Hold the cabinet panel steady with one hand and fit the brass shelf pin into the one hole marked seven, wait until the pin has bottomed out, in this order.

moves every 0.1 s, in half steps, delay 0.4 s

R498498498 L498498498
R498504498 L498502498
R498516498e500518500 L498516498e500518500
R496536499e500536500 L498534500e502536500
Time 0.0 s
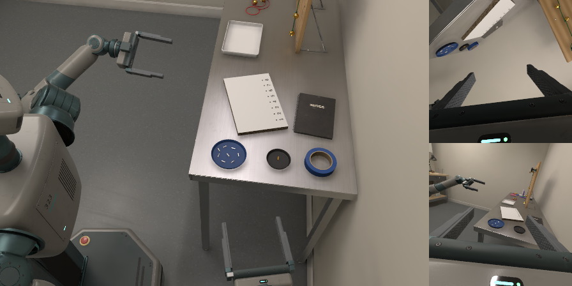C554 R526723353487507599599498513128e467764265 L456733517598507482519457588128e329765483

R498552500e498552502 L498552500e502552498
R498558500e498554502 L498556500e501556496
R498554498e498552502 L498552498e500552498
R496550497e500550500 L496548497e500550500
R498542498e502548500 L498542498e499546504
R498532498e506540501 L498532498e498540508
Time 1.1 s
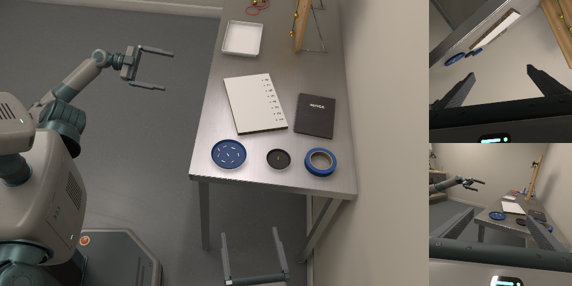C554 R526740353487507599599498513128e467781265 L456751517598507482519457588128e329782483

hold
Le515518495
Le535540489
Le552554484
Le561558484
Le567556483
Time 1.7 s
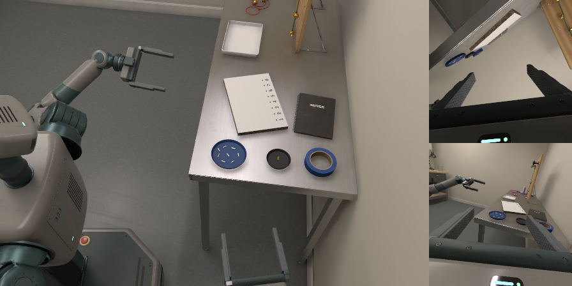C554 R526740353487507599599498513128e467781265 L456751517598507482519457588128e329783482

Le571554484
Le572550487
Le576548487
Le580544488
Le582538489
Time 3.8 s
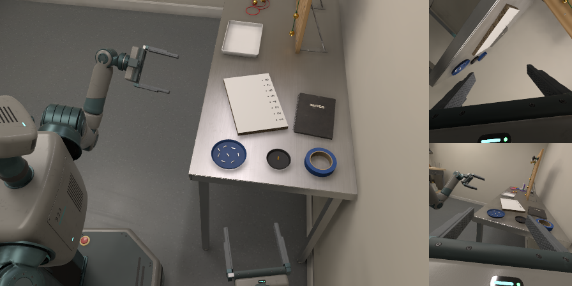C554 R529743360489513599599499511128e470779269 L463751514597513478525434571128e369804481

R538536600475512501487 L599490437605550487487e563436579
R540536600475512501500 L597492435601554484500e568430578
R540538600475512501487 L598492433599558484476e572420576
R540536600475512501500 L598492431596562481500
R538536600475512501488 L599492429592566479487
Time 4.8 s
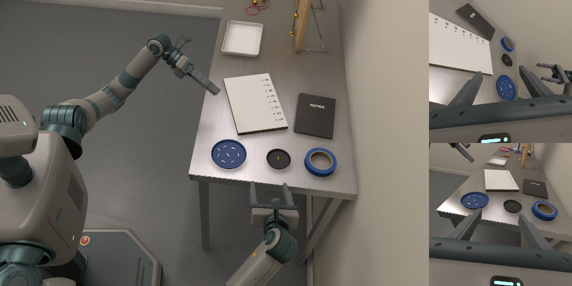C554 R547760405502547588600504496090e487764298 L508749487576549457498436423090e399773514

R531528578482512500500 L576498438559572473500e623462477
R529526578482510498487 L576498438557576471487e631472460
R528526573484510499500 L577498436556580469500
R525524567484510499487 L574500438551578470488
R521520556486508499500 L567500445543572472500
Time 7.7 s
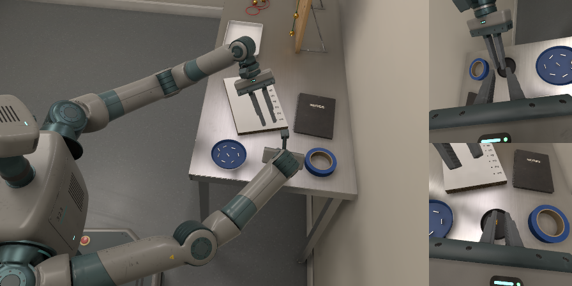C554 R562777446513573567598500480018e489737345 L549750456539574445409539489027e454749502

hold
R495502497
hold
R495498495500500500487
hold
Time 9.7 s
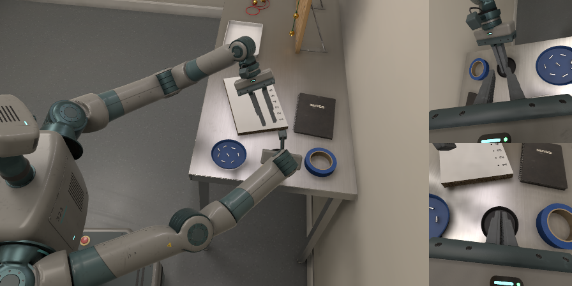C554 R561784448511576565598500483004e486735351 L549750456539574445409539489027e454749502

R495442495502502500500
R497430495503508507500
R497426495505516513500
R499428496508532528500
R501436494512548541500
R506450491517564555500
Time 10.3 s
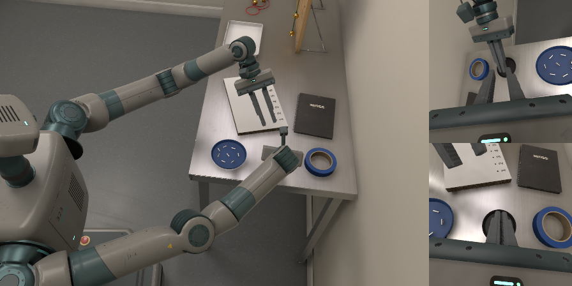C554 R561776448512575565598501481004e488732349 L549750456539574445409539489027e454749502

R506468489519574565500e499502496
R505484487522580572500
R503494486523582576500
R503502486523582576500
R501504486525582577500
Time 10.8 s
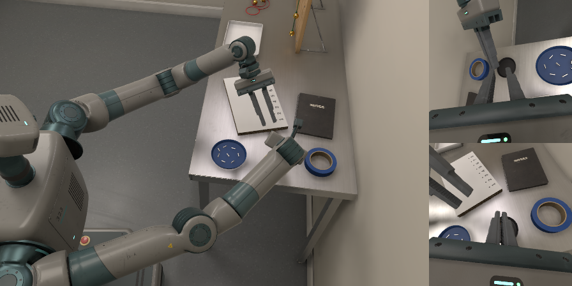C554 R562763447512573567578535448004e489728347 L549750456539574445409540489027e454749502

R497508487524580579500
R495508487526578581500 L499498496
R492508488526576583500 L507504487
R492506488526576583500e491540492 L515512477
R490506490524572581500e488542498 L524520462500498500500
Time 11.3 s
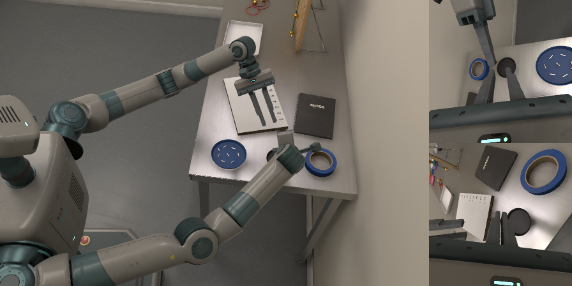C554 R564764444514568572502572431004e490736342 L549750456539574445409539489027e454750502

R489506492523568576500 L528524455
R489504494519556563500 L530524453
R491502496514542548500 L527520457
R493500496510526531500 L519514469
R495498497507514518500 L510506480500498500500
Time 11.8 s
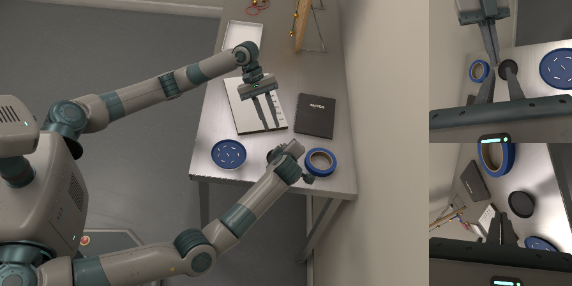C554 R562766442515563576426558466004e488746339 L553753451539574446409539488027e457751499

hold
hold
L498498498
hold
hold
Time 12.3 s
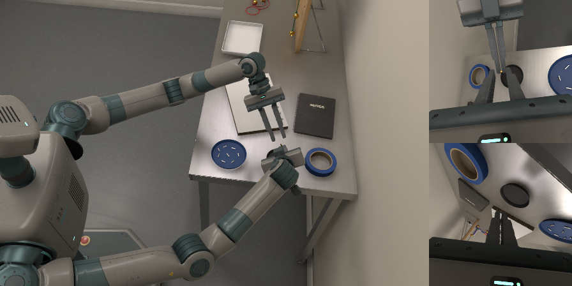C554 R561767442516561577409540487004e487750338 L557757445539574446409539488027e461753495

R498496500500502500500
L498498498500500500496
L499504494
L502510488500500500493
R496498497 L506518483
L506522479500500500496
L506518483
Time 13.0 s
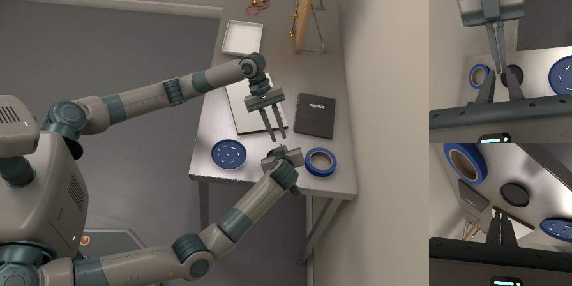C554 R561767442517561577409539488004e487750338 L557757445539574446409539488022e461753494

L502510488
L501502494
hold
hold
L498496498500500498486
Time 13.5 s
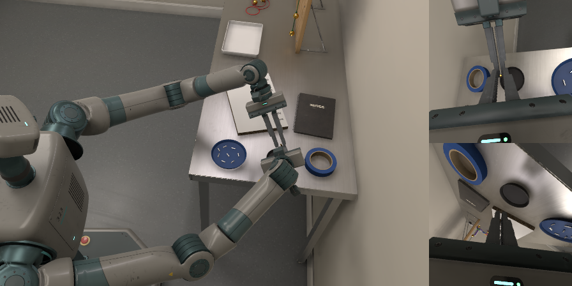C554 R561767442517561577409539488004e487751338 L559762441539574446409539488014e461755492

hold
hold
L496498499
hold
hold
hold
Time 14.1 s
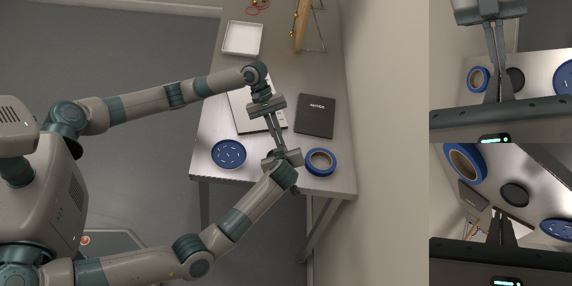C554 R561767442516561577409539488004e487751338 L559762441540574446409540488004e461756492

R498496498500500500526
hold
hold
hold
hold
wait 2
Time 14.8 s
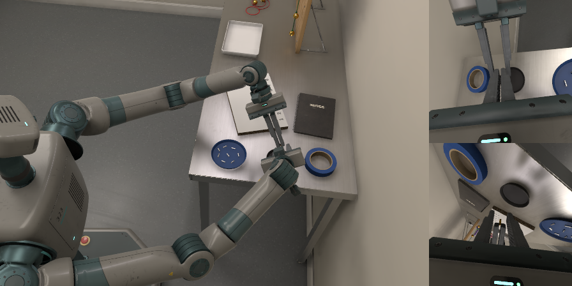C554 R561767442516562577409539488030e487750338 L559762441540574446409540488004e461756493

hold
R500498498
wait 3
L496494501
L494490507500498502500
L492484521501494504500
R496498499500498498500 L491484535501486506500
R493498503500494492500 L492488560499472512500
R490500510495488483500 L493494582498458518500
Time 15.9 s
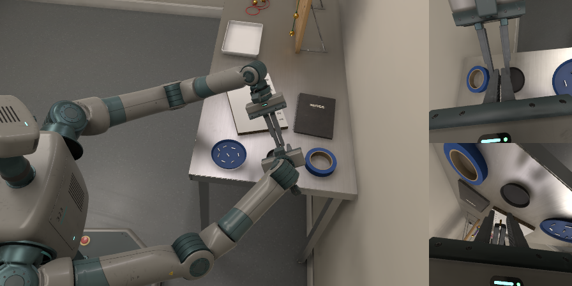C554 R562767442516562577409539488030e487750338 L559762442540574446409539488004e461755493

R483504525492472461500 L494504605497442524500
R475506540486456438500 L495510620497432526500
R467508552482442419500 L497516630497424524500
R461508561477432405500 L498516635495422522500
R453508566474428399500 L498518636494420517500
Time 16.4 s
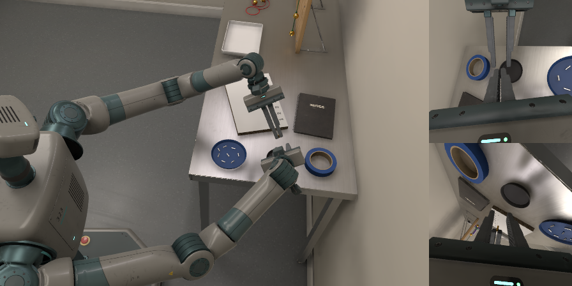C554 R561767444517562577413545483030e487750339 L557760454543577453410531469004e457752498

R451508569473426394500 L496518636493418513500
R446508570473424394500 L496518636494418509500
R446508572471424396500 L493516640492418507500
R444510572469426395500e486490536 L493516640491418502500
R442512572468426397500e486488538 L491516641490418498500
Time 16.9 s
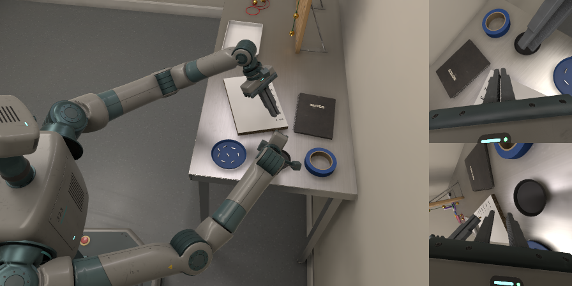C554 R553770457521561576476579443030e485750343 L557764484549584477439514422004e450750505

R441512567470430402500 L490516635491420494500
R446514560470436410500 L488516624492426490500
R456522546476450430500 L488518604494440491500
R467530530482464451500 L491520580496454491500
R481534512491480474500 L494522550499470494500
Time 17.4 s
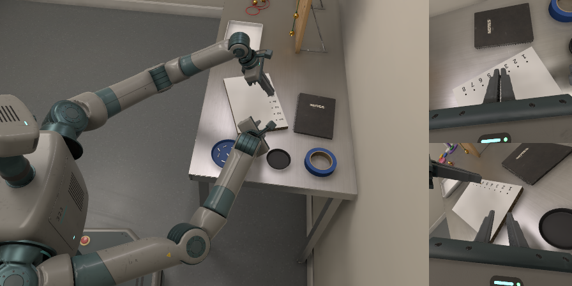C554 R541773474526560576568544441030e483748349 L556768515553585504498506400004e444750509

R489530504 L497520524501482496500
R494520499 L496514507
R496510497500500500500 L498508502
hold
hold
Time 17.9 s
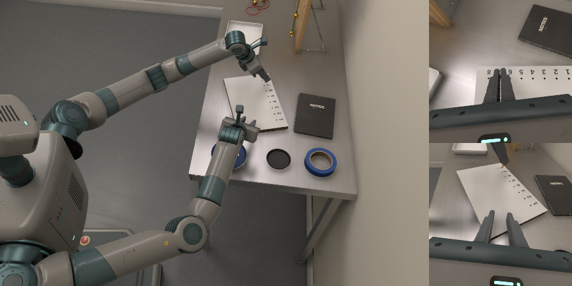C554 R534779482529559575593501464030e482749352 L554773535553582521536500407004e441753510

hold
hold
hold
L498500498
L498504498
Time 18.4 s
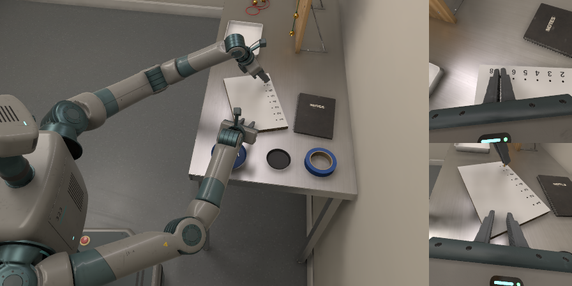C554 R533780482529558576593500464030e481749352 L554775536553582522538500408004e441753510

L500510498
L500512498
L498514498
L498514498
L498510500
hold
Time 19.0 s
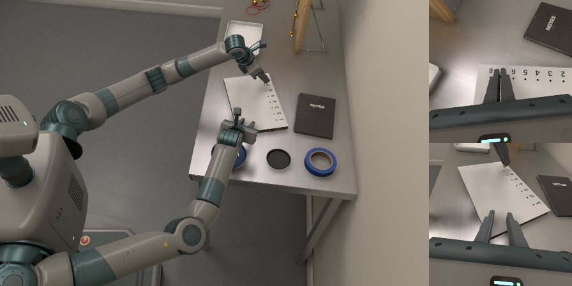C554 R533780482529558576593500464030e481749352 L554777536553582522538500407004e441754510

L498502498498500500500
hold
hold
hold
hold
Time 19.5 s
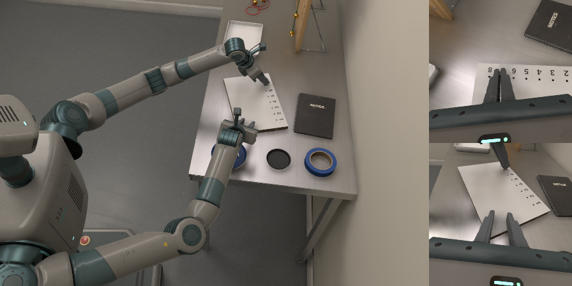C554 R533780482529558576593500464030e481749352 L554780536553582522538500407004e440755510

L498498498499500504500
L498498498497500505500
L498500498500500502500
L498502498501500494500
L498502498504500491500
L496502497504500491500
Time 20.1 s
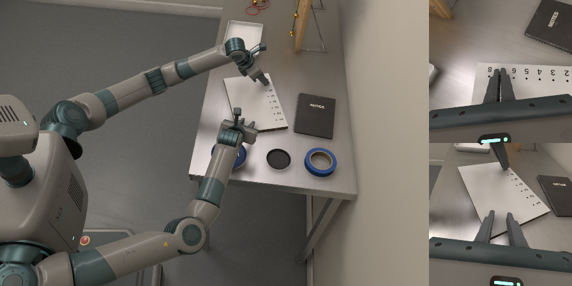C554 R533780482529558576593500464030e481749352 L554780536552583521538500408004e441755509

L498502498
L498504498500500500500
L498506498497500504500
L498506498497500505500
hold
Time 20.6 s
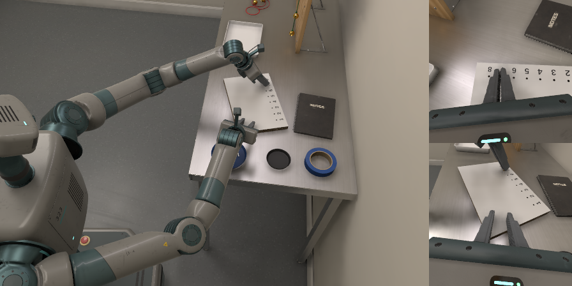C554 R533780482529558576593500464030e481749352 L554780536556580524538500408004e438757510

hold
hold
hold
hold
L498500498
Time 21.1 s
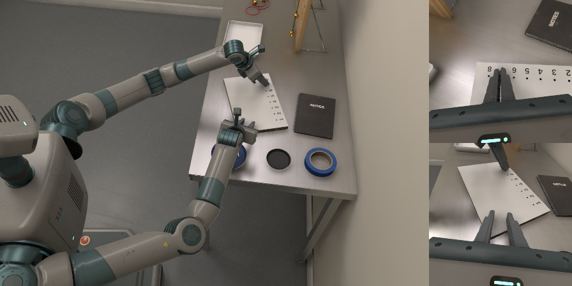C554 R533780482529558576593500464030e481749352 L554781536554581523538500408004e439756510

L498498498500500502516
L498496498
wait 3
L496492499
L494484499
L487464495
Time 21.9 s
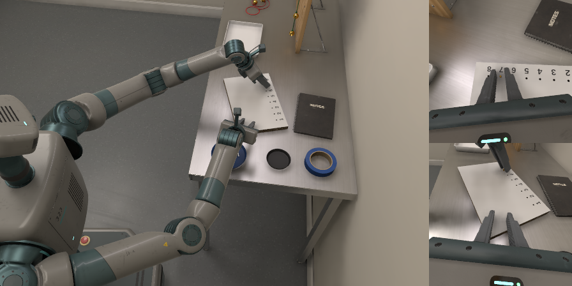C554 R533780482529558576593500464030e481749352 L554781536553582522538500408020e439756510

R497504495 L479444492500500500517
R496496491 L472424486
R493482482498500502513 L468412485500502500526
R490458471 L466406485
R484436460500500500513 L466408485500500500517
R479426455 L472426486
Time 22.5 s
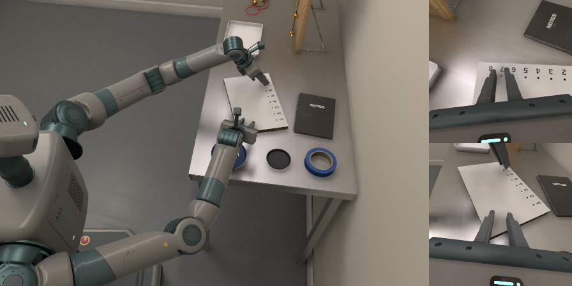C554 R533780482529558576593500464030e482749352 L552774535553581523539500408038e438753511

R481426453500500500513 L481450492
R485438464 L489474496
R487456473
R493474484
L498498498
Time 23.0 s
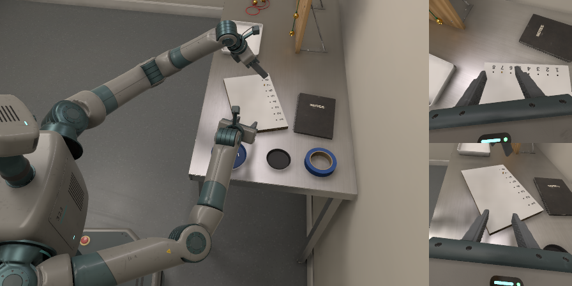C554 R531770475529559576593500464069e487746343 L545756532554581523538500408070e438747514

hold
hold
hold
hold
hold
